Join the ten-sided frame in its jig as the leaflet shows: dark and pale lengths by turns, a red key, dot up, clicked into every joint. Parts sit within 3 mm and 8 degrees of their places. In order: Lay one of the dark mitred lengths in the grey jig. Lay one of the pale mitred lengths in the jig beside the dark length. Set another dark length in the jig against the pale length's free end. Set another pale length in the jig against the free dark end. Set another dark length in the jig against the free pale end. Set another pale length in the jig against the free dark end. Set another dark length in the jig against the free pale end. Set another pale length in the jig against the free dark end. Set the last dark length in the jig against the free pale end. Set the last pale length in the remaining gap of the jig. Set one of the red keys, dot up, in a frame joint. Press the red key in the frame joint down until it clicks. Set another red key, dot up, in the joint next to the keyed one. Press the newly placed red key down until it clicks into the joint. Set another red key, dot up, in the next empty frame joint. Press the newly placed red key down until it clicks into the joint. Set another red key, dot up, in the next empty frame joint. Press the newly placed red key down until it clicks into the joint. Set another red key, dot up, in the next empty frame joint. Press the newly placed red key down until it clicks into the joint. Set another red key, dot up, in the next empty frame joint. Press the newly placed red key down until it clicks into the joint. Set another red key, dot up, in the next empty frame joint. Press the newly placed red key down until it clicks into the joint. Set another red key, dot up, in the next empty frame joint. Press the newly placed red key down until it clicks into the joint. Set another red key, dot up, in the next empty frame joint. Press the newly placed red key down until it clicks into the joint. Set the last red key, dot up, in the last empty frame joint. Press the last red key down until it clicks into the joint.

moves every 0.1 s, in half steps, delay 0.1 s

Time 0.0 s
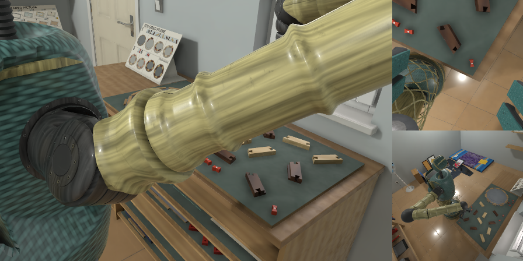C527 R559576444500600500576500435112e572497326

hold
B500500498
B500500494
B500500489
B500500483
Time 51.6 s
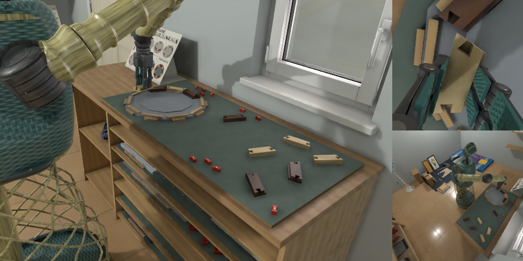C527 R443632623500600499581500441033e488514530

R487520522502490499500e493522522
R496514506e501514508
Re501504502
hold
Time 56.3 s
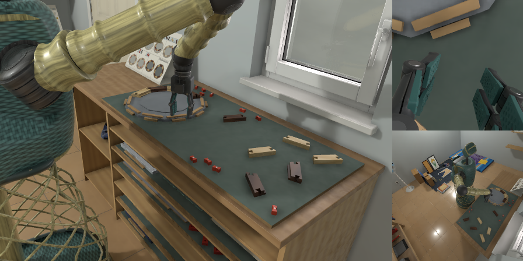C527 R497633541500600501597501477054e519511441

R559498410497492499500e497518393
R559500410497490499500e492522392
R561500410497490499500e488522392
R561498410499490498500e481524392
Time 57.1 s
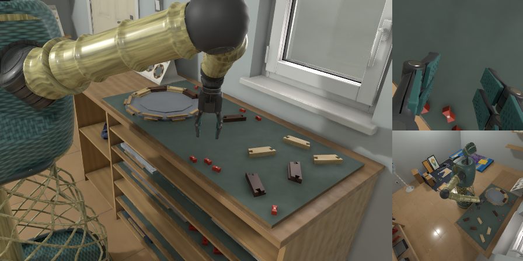C527 R521633504499600501600501491054e513521399

R561498410497492499500
R560498408497490499500
R560498408499490498500e458546415
R559498410499490498500e460554421
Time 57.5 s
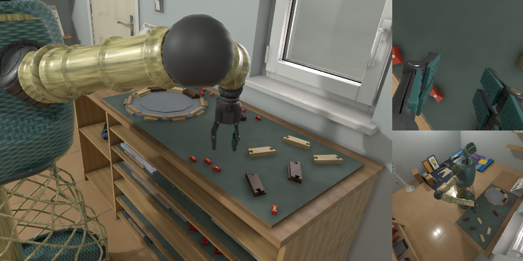C527 R534633484499600501600501498054e505531378

R561500410497490499500e461554429
R562500409497492499500e462554437
R557500413497492499500e465556447
R552502421497490499500
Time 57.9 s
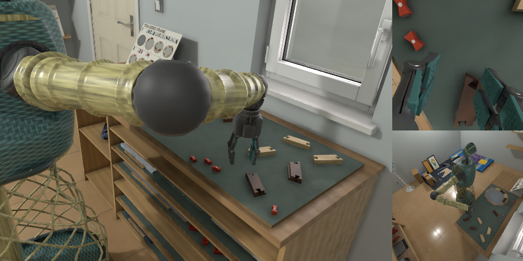C527 R548633462499600501600501506054e494547358

R541512438497490499500
R528520460497492499500
R516518479
R506508493
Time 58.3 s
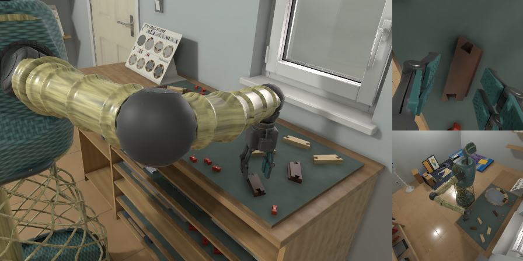C527 R555637452499600500599501512054e491552354

R500500500499500498500
hold
hold
R501498502
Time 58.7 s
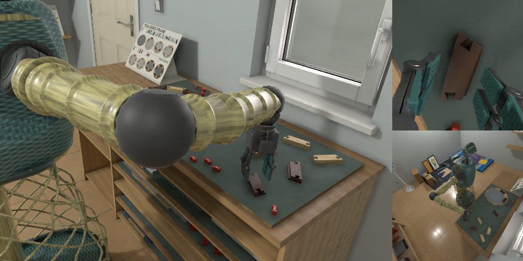C527 R555637452500600500599500512054e491553354

R501500502
R501512504
R503524503
R503530503
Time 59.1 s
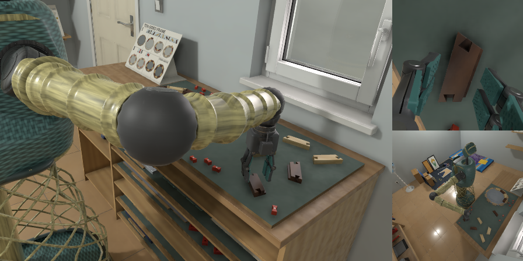C527 R556640453500600500599500512054e492552355

R501528502
R498516501
hold
R498500501
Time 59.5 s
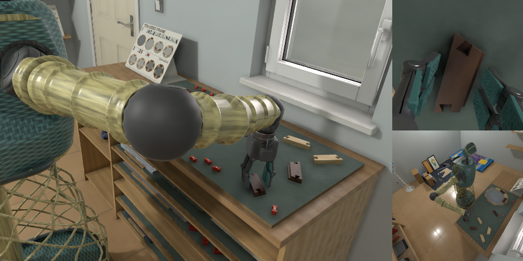C527 R556644453500600500599500512054e493551356

R498500501500500500460
R500500500500500500460
R500498500500500500460
R498498501500500500464
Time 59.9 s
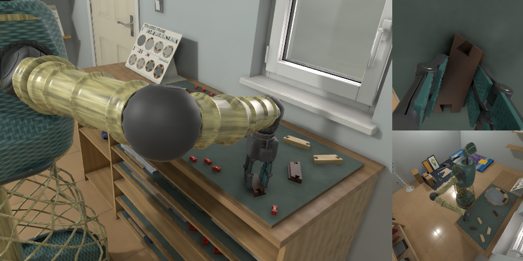C527 R556644452500600500599500512033e493551356

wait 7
R499498503
hold
hold
R498498501
hold
R498496501
R498486501
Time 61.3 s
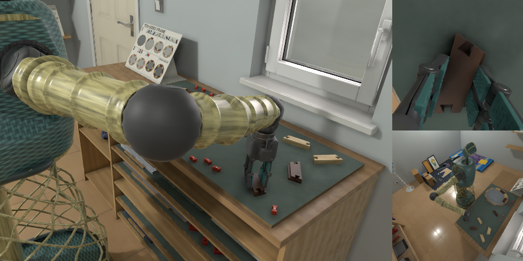C527 R556644453500600500599500512033e493551356

R497474503
R491456512
R481444524
R461450551498502501500e509474514
